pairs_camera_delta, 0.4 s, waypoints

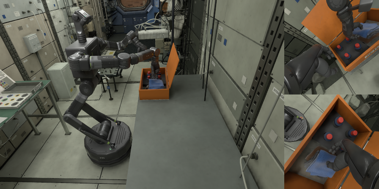R 101 -156 1478, 1 100 -5, 10 5 99, 34, tips 15 23 124, 24 71 125, 6 71 125, -10 40 66, -22 39 59. L 10 -361 1599, 8 83 55, -97 -7 24, 40, tips 15 -19 124, 24 -74 125, 6 -74 125, -10 -40 66, -21 -39 60. Base. Camera 797, -7 -83 -55

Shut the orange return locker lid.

R: position x=-3 y=-36 z=-18 rotation rx=+9.7 ry=+1.4 rz=-0.4 grip=+1 thumb thumb_x=+0 thumb_y=+0 thumb_z=+0 index index_x=+0 index_y=+0 index_z=+0 middle middle_x=+0 middle_y=+0 middle_z=+0 ring ring_x=+0 ring_y=+0 ring_z=+0 little little_x=+1 little_y=+0 little_z=+0 | L: position x=+0 y=+0 z=+0 grip=-1 thumb thumb_x=+0 thumb_y=+1 thumb_z=+0 index index_x=+0 index_y=+0 index_z=+0 middle middle_x=+0 middle_y=+0 middle_z=+0 little little_x=+0 little_y=+0 little_z=+0 | base forward=+0 left=+0 turn_left=+0.0
